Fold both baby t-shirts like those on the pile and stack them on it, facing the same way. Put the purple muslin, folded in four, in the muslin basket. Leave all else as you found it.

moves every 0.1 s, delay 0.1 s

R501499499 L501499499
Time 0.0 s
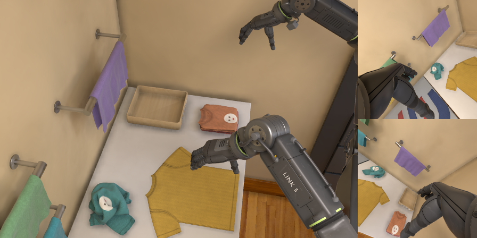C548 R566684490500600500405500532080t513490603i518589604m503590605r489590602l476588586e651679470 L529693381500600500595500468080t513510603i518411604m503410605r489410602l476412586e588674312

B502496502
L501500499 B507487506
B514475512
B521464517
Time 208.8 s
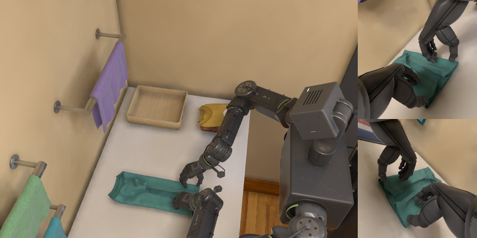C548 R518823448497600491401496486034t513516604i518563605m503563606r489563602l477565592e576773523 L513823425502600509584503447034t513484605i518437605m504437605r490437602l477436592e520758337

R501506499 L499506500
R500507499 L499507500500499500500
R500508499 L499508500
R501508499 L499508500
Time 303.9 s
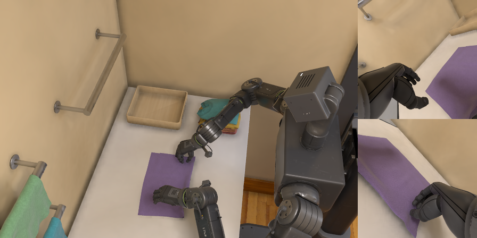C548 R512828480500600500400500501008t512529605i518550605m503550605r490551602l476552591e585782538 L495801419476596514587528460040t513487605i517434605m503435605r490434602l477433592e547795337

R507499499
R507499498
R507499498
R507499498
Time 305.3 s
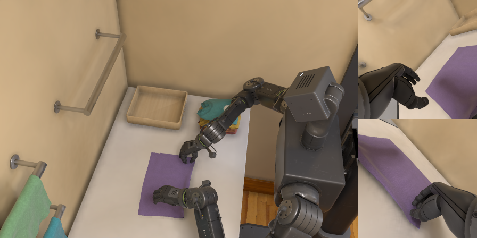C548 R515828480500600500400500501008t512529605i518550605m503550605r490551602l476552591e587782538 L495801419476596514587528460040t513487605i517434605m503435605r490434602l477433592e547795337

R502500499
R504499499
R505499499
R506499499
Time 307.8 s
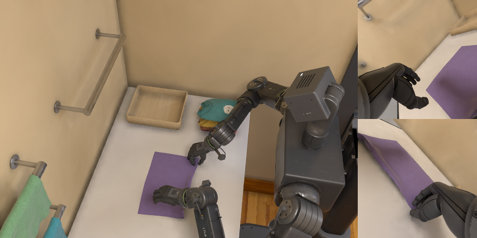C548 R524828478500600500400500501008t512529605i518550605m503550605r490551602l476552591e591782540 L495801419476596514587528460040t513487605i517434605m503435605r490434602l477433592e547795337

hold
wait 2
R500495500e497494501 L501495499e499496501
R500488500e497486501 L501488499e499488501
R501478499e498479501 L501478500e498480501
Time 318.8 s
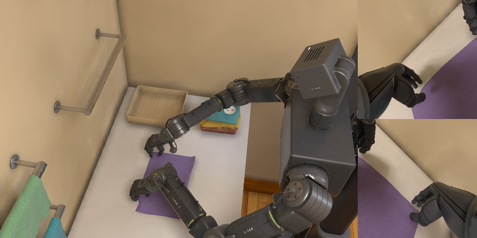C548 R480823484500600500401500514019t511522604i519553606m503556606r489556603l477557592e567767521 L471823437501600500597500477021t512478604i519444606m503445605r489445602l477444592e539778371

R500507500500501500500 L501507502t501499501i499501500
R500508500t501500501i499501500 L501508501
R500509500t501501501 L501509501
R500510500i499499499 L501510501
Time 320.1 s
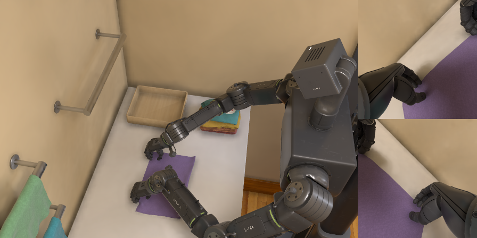C548 R479828484500600500401500515018t512524604i518555605m504555605r489556603l477557592e567769518 L471828438500600501598500478019t512477605i518445605m503445605r489444602l477443592e540779373

Rm500501500
Rt501503500i500497500m500496500r500495500l500495500 Lt500496500i500502501m500504500r500504500l500504500
Rt501504500i500496500m500495500r500494500l500494500 Lt500495500i500503501m500505500r500505500l500505500
R501503500r500494499l500494500 Lt500494500i500504500m500505500r500505500l500505500
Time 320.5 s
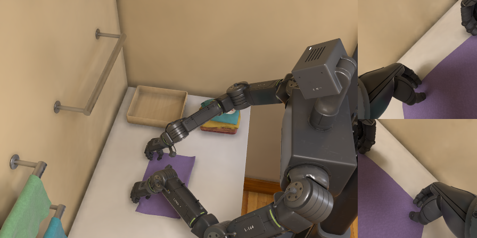C548 R480828484500600500401500515015t512525604i518553605m504552605r489552603l476553592e567769518 L471828438500600501598500479016t512475605i518446606m503448605r489447602l477446592e540779373

Rt500504500i500496500m500495500r500494499l500494500 L501503499t501494500i500506500m500505500r500505500l500506500
Rt500504500i500496500m500495500r500494500l500494500 Lt501494500i500506500m500505500r500505500l500505500
Rt500504500i500496500m500495500l501494500 L500503499t501493500i500506500m500505500r500505500l500506500
Rt501505500i500495500m500495500r500495500l501494500 Lt501493500i500507500m501506500r500505500l500506500
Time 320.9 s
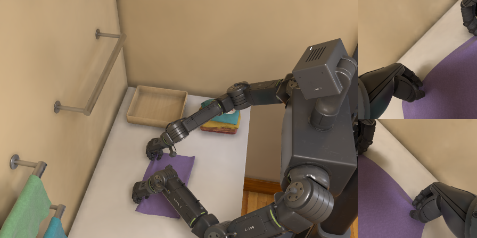C548 R480828484500600500401500515007t512528604i518548605m504546605r489545602l476546592e567769518 L471828438500600501598500479005t512470605i518453606m503454605r489453602l476453592e540779373

Rt501505500i500496500m500495500r500494500l500494499 Lt500497499i500507499m501506500r500505500l500506500
Rt501505500i500495500m500495500r500494500 Li500507499m500506500r500505500l501506500
Rt501503500i500495500m500494500 Lt500494498i500503499m500503499r500505500
Rt501501499i500495499 Lt502480493i499507497m500504497
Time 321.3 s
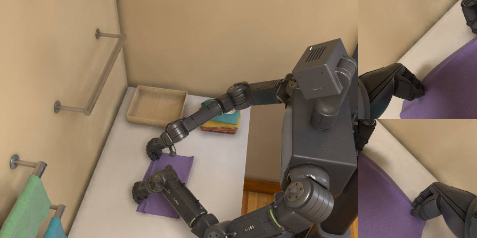C548 R479828484500600500401500515000t512530605i518543606m504542606r489539603l476540591e566769518 L471828438500600501598500479000t512470605i518460605m503459606r489460602l477460592e540779373

R501504500t501505499i500498499m500498499 Lt504468485i498511494m501506495
Rt502519494i499492497m500496497 Lt506462479i498514492m501509494
Rt503531486i498487493m501493495 Lt506465480
Rt505536480i498483491m501490494 Lt506469482
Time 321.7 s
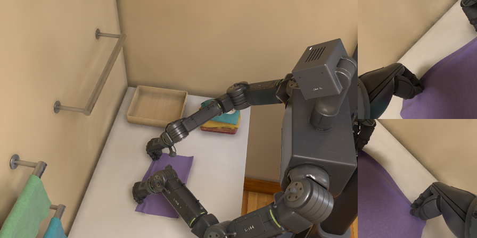C548 R480828484500600500401500515000t513532605i518541605m504541606r489538602l476540591e566769518 L471828438500600500598500479000t511461603i518461604m504456605r489461602l477461592e540779373

hold
Rt504533481
hold
Rt505531482
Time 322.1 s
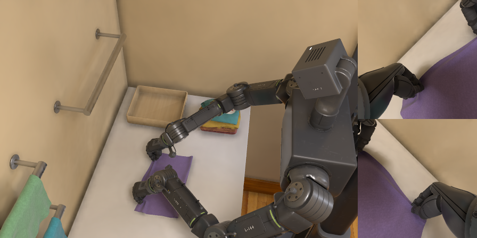C548 R479828483500600500401500515000t512535604i518542605m503541605r489538602l476540591e566769518 L471828438500600500598500479000t510457602i518462604m504457605r489461602l477461592e540779373

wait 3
Lm500510496
Lt506475484
hold
hold
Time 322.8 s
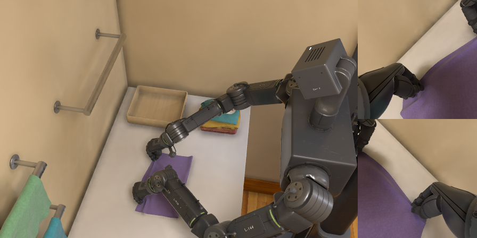C548 R479828483500600500401500515000t512535604i518542605m503541605r489538602l476540591e566769518 L471828438500600500598500479000t511457602i518462604m504458605r489461602l477461592e540779373

R501503501500500500500
hold
R502502501 L501501499
R502500500 L502499499
R503497500 L503496499500501500500
R503494500 L503493499
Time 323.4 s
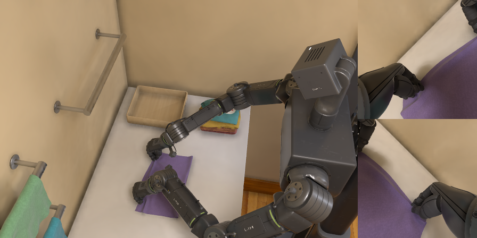C548 R480828484500600500401500515000t512536604i518542606m503541605r489538602l476540591e567769518 L471828438500600500598500478000t511457602i518462604m503457605r489461602l477461592e541780373

R504491499 L504490499
R504489499 L504489498
R505488499500499500500 L504488498500501500500
R504488499 L504489499
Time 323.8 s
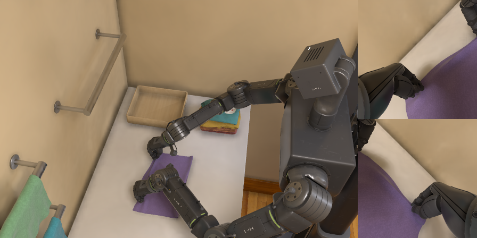C548 R481825484500600500401500515000t512536603i518542606m503541605r489538602l476540591e568768520 L472825438500600500597500478000t511457602i518462604m503457605r489461602l477461592e541779371

R504488499 L503488500
R504489499 L504489499t506477486i498512494m501509495r500496500l500496500
R504490499 L504489499500501500500t505481489i499510495m501508496
R504491499 L504491499t503488494i500506498m499505498r500497500
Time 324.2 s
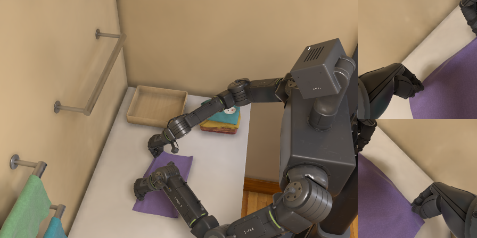C548 R482821483500600500401500514000t512537603i518543606m503541605r489538602l476540591e568767522 L473821438500600500597500477000t511457602i518461604m505457605r489459602l477458592e540779370

R503492499 L503492499t501496497i501502499m498503499
Lt500503500i501498501m498501500
Lt499504501i500497501
Lt500502500i500498501m500501500
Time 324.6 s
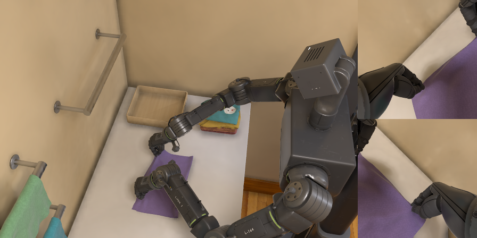C548 R482820483500600500401500514000t512537603i518543606m503541605r489538602l476540591e569767522 L473819438500600500597500476000t511459602i519460605m502457606r489458602l477457592e540779370

Lt500501500
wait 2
R501499500 Li501499500
hold
Lt499501500
hold
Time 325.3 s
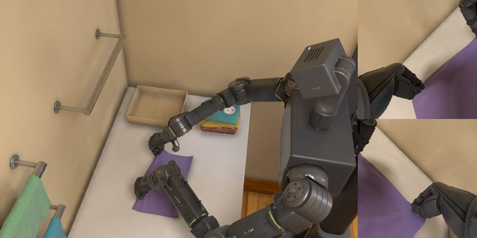C548 R482819483500600499401500514000t512537603i518543606m503541605r489538602l476540591e569767522 L473819438500600500597500476000t511459602i520460605m502457606r489458602l477457592e540779370

L500500501t499502500i501498501m499500500r500499500l500499500
L499501503t499508501i501493502m500495501r500494500l500496500
L498502505499500500500t499516502i502487503m500487502r500491500l499488500
L497503507499500499500t499519502i500484502m500487501r500489500l500488500
L497504508i499489500m501489499l500492500
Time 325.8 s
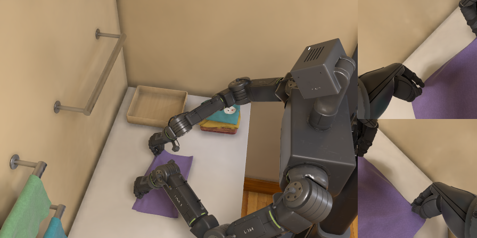C548 R482819483500600500401500514000t512537603i518543606m503541605r489538602l476540591e569767522 L473820439500600500597499476007t510470603i522450607m502449607r489451602l477449592e540779372

L497505508500500499500t501506500i498494499m501495498r500493500l500494500
L497505507500500499500m501498499
L498506505i499499499
L498508503499500499500i499500499
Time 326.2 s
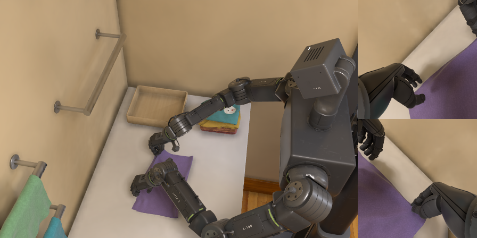C548 R482819483500600500401500514000t512537603i518543606m503541605r489538602l476540591e569767522 L471822442502600499597498476024t511479603i520442606m503442606r489443602l477441592e539778376

L499509502t501500501
L499510502
L500510501i499500500
L500510500t501499501i499501500m500501500
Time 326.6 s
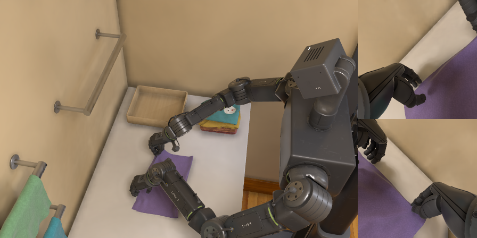C548 R482819483500600500401500514000t512537603i518543606m503541605r489538602l476540591e569767522 L471825443503600498597497476024t511479604i519442606m503442606r489442602l476441592e539778378

L501510499
L501508499
Lt501500500
hold
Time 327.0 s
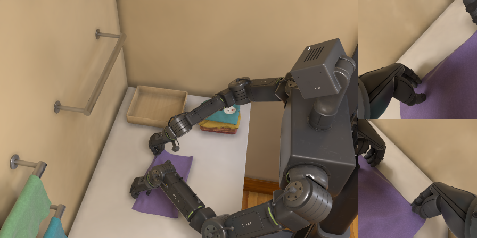C548 R482819483500600500401500514000t512537603i518543606m503541605r489538602l476540591e569766522 L470828443503600498597497476022t512478605i518443605m503443605r489442602l476441592e539778378

hold
Li500499500
R500499499
Lm501499500
hold
Lt500498500m500501500r500501500l500502500
Lt500494500i500504500m500505500r500505500l500506500
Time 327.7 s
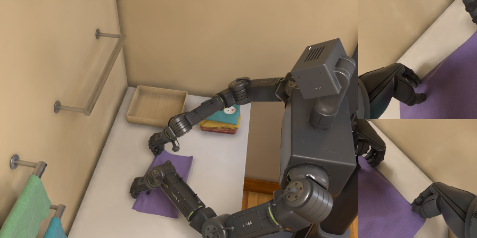C548 R482819483500600500401500514000t512537603i518543606m503541605r489538602l476540591e568767522 L470828443502600499597497476022t513478605i518443605m504443605r489442602l476441592e539778378

L501503499
Lt500494499i500504500m500505500r500505500l501506500
Lt500494499i500504500m500505500r500505500l501507500
Li500504500m500505500r500505500l500506500
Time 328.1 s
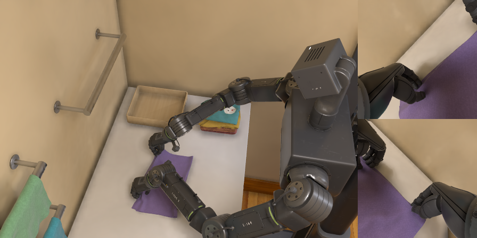C548 R482819483500600499401500514000t512537603i518543606m503541605r489538602l476540591e568767522 L470828443502600499597497476011t512472604i518448605m504450605r489449602l477449592e539778379

Lt500496500i500504500m500505500r500505500l500506499
Lt500496500i500504500m500505500r500505500l500506499
Lt500496500i500504500m500505500r500506500l500506500
Lt500494500i500504500m500505500r500506500l500505500
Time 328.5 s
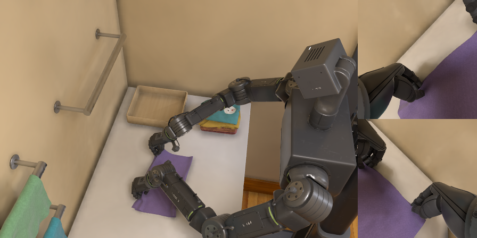C548 R482819483500600499401500514000t512537603i518543606m503541605r489538602l476540591e568767522 L470828443502600499597497476004t512470605i518453605m504454606r489455602l476457592e539778379

L502503499t500494500i500505500m500506500r500506500
Lt500493500i500505500m500501500r500505500
Lt501497499i500506499m500500499
Lt501495498m500502499
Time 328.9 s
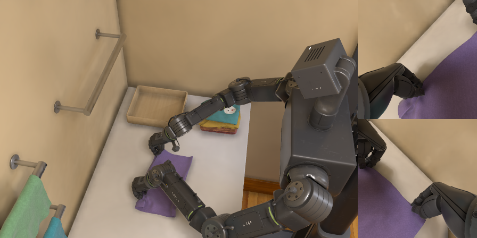C548 R482819483500600499401500514000t512537603i518543606m503541605r489538602l476540591e568767522 L470828443503600499597497476000t512469606i518456606m503456606r489462603l477460592e539778379

Lt502479492i499509496m500507497
Lt504467485i498515493m501510496
Lt505461479i498518490m501511494
hold
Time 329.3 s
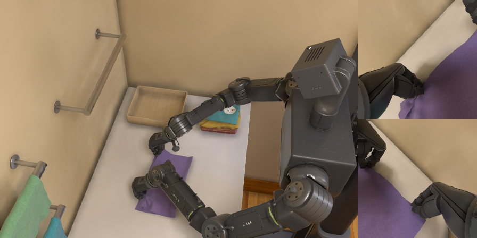C548 R482819483500600500401500514000t512537603i518543606m503541605r489538602l476540591e568767522 L470828443503600499597497476000t513466605i518457606m504457606r489462603l477460592e539778379

Lt505463479
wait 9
L502501498
L502499498e498498496
L500500499
hold
hold
hold
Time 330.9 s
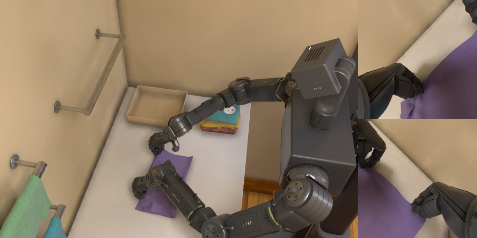C548 R482819483500600499401500514000t512537603i518543606m503541605r489538602l476540591e568767522 L470828443503600498597497476000t513466605i518456606m505457606r489462603l477460592e539778379

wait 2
L501499499t504468484i498517493m500510495
Lt503471486i499515493m499509495
L501499500t502474488i498514494m499508496
L501499500t502475489i499513494m499508496
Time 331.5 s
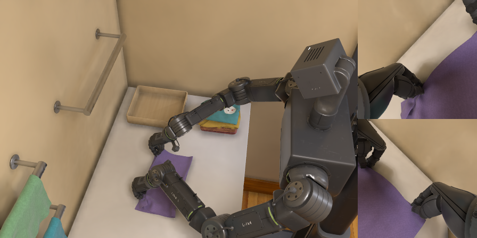C548 R482819483500600499401500514000t512537603i518543606m503541605r489538602l476540591e568767522 L470828443503600498597497476000t511466605i515455606m503457606r489462603l477460592e539778378

L501498500t504477490i502512495
L501497499t503478491
Lt501479492i498511496m500507497
L501498499t501480492i498511496
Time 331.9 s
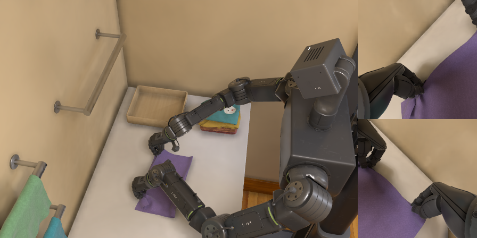C548 R482819483500600499401500514000t512537603i518543606m503541605r489538602l476540591e568767522 L470827443503600498597497476000t514465605i519455606m503458606r489462603l477460592e539778378

L501498499t501481492
hold
L501498499
L501498499t501481493
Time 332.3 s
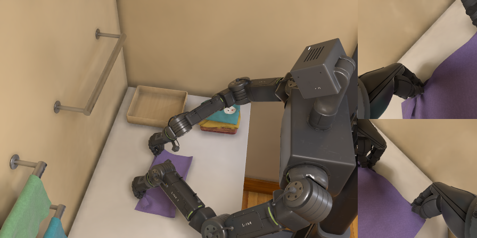C548 R482819483500600499401500514000t512537603i518543606m503541605r489538602l476540591e568767522 L470827443503600498597497476000t514464605i519455606m503459606r489462603l477460592e539778378

hold
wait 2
L501499500
L501498500
R501498499 L501497500
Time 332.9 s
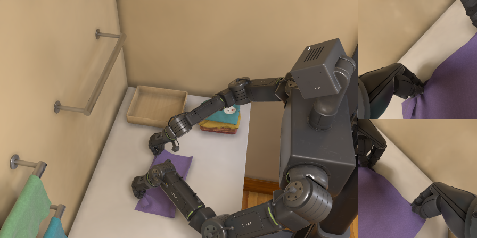C548 R482819483500600499401500514000t512537603i518543606m503541605r489538602l476540591e568767522 L470827443503600498597497476000t514464605i519455606m503459606r489462603l477460592e539778378

L501496499
R501497499 L501495499
R501497499 L502494499501500501500
R501496499 L502493499
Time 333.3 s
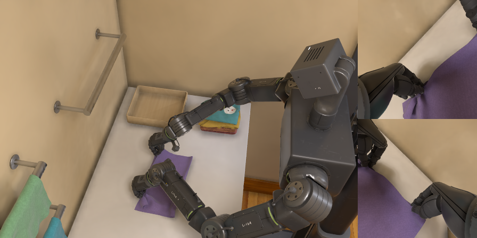C548 R482819483500600499401500514000t512537603i518543606m503541605r489538602l476540591e568766522 L470825443503600499597497476000t514464605i519455606m503459606r489462603l477460592e539778378

R501496500 L502493499
R501496500 L502492499
R502496499 L502492499
R502496499501499500500 L502493498
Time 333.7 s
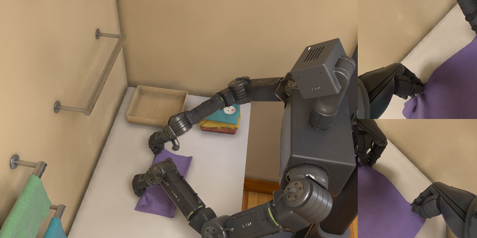C548 R482818483500600500401500514000t512537603i518543606m503541605r489538602l476540591e568766523 L471823443502600499597498476000t514464605i519455606m503459606r489462603l477460592e539778377

R502496499 L502493498
R501496499 L503492499501500501500
R502496499 L503492499
R502496499 L503493499
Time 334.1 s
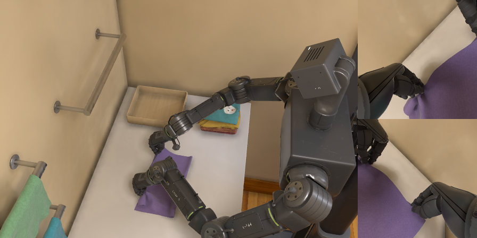C548 R483817483500600500401500513000t512537603i518543606m503541605r489538602l476540591e568766523 L471820443501600500597499476000t514464605i519455606m503459606r489462603l477460592e539778376

R502496499 L503493498
R502496499 L504493498
R503496499 L504492498e496497496
R503497499 L504493498e495496495
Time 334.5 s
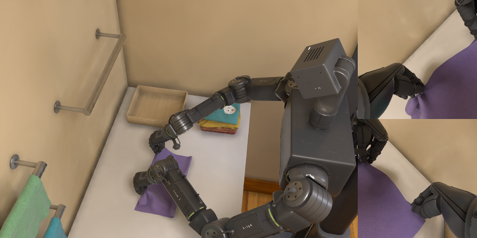C548 R483815483500600500401500513000t512537603i518543606m503541605r489538602l476540591e569765524 L472818443501600500597499476000t514464605i519455606m503459606r489462603l477460592e539778375

R503497499 L504493498500500501500e495495495
R503496499 L504493499e496496496
R503496499 L504493499e496497496
R503496499 L504493498e497497496
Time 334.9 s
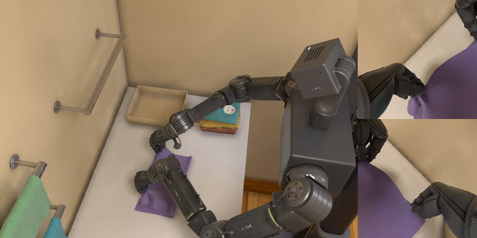C548 R484814483500600500401500513000t512537603i518543606m503541605r489538602l476540591e569765524 L474816442500600500597500476000t514464605i519455606m503459606r489462603l477460592e537777373

R503496499 L504494498e498498497
R503496499 L505493498
R503496499 L505494498
R503496499 L505494498
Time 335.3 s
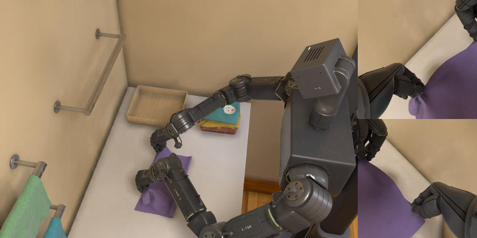C548 R485813483500600500401500513000t512537603i518543606m503541605r489538602l476540591e569765525 L475814442500600500597500476000t514464605i519455606m503459606r489462603l477460592e537776371

R503496498 L505494498
R503497498 L504494498
R502498499
hold
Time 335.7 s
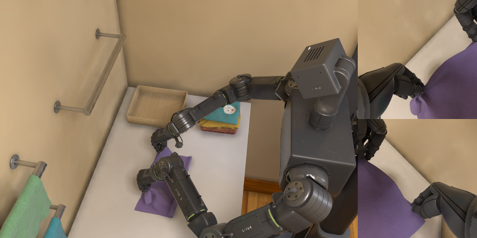C548 R485812483500600500401500513000t512537603i518543606m503541605r489538602l476540591e570765525 L476812441500600500597500476000t514464605i519455606m503459606r489462603l477460592e537776370

hold
hold
R504493499500500499500 L504494499
R507487498499499498500 L507488498500501499500
R510482498499499497500 L511482498499502497500e493493495
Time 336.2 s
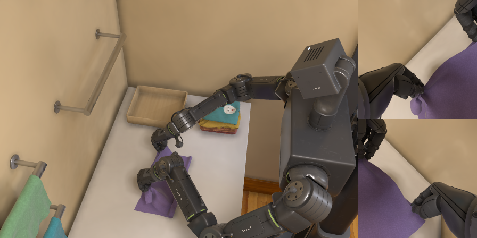C548 R486811483501600500401501513000t512537603i518543606m503541605r489538602l476540591e570764526 L477811441501600500597499476000t514464605i519455606m503459606r489462603l477460592e537776370

R512480498499499496500 L513479498499502496500e477475485
R514479497500498496500 L515479497499502496500e467459478
R516479496499498495500e498485510 L516480494499502495500e465451476
R518479496499498495500e497480512 L518480493499502494500e469451480
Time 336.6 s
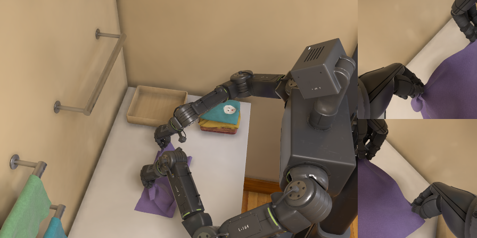C548 R491804482506600499401506511000t512537603i518543606m503541605r489538602l476540591e570761529 L482804441504600499596495473000t514464605i519455606m503459606r489462603l477460592e528765363

R521480496499499494500e497477514 L521480493498502493500e474454484
R524480496500499494500e498477513 L523480493498501494500e478455488
R526481495499500494500e499477513 L526481493498500494500e482456490
R527482494499500494500e500477512 L527482494498500494500e485458493
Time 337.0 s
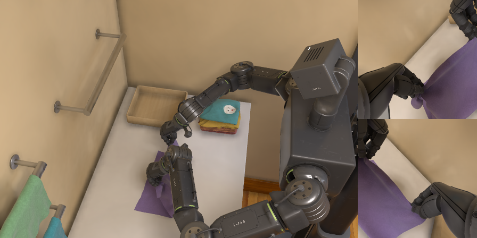C548 R499797480512599499401512510000t512537603i518543606m503541605r489538602l476540591e570753534 L490797439511599497595489472000t514464605i519455606m503459606r489462603l477460592e521750358

R528484494499500494500e500478511 L529484493498500494500e488462494
R529488494500500494500e501480510 L529487494499500494500e491468496
R529491494500500495500e502481509 L529491494499500495500e493473497
R529493494500500496500e502481509 L528493494499500495500e495477498
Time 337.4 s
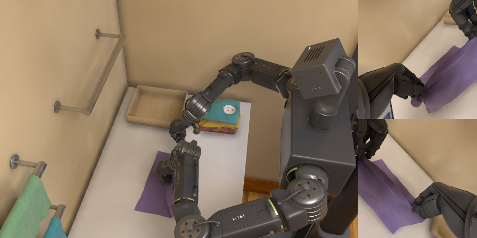C548 R509792479518598498402518510000t513537603i518543606m503541605r489538602l476540591e570746538 L500792437517598495594483472000t514464605i519454606m503459606r489462603l477460592e517738356

R528494494499500496500e502482508 L528495494499500496500e497481499
R526496494e502484507 L527496494499500496500e498484500
R524497494499500497500e502485506 L525496495499500497500e497484501
R522498495500500497500e501486505 L522497495e497484502
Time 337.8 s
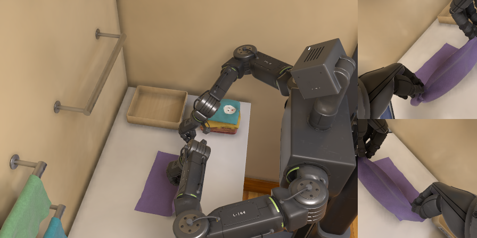C548 R518791477521598497403521510000t513537603i518543606m503541605r489538602l476540591e572740541 L509791435521598494594478472000t514464605i519454606m503459606r489462603l477460592e516732355

R519498496e500487504 L520498496499500498500e498484503
R513499497e500491502 L513499497e497487503
R507499498 Le499494502
R503499499500500499500
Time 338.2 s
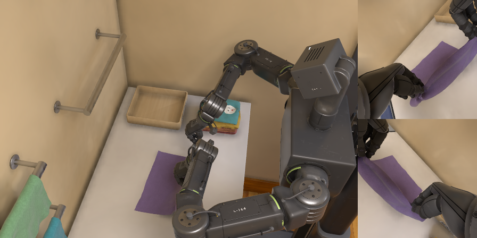C548 R523790476523597497403523510000t513537603i518543606m503541605r489538602l476540591e572736542 L514791434522597493593477473000t514464605i519454606m503459606r489462603l477460592e515727356

hold
hold
hold
hold
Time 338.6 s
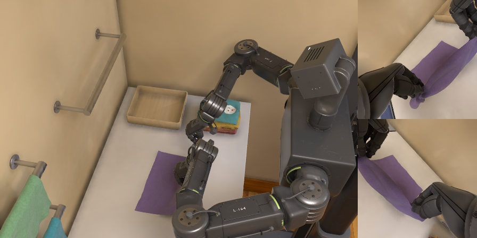C548 R523790476524597497403524510000t513537603i518543606m503541605r489538602l476540591e572736542 L514791434523597493593476473000t514464605i519454606m503459606r489462603l477460592e515727356

hold
hold
hold
hold
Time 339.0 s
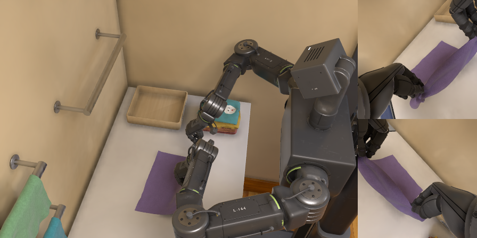C548 R523790476524597497403524510000t513537603i518543606m503541605r489538602l476540591e572736542 L514791434523597493593476473000t514464605i519454606m503459606r489462603l477460592e515727356

hold
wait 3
R503503499 L501503499e500499501
R505507499500501500500e499498500 L501507498e500497502
R506510499500502501500e499498500 L501510498e499496502
